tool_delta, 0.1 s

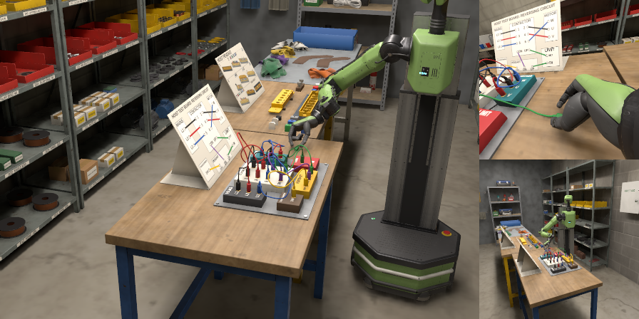R 248 846 2134, -21 72 -66, -95 1 31, 12, tips 15 28 124, 15 67 125, 6 43 74, -10 40 66. Base. Camera 1676, 0 40 92, 100 -1 0

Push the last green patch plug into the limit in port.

R493500504500499500500t499500500i500499500m500500500r500500500
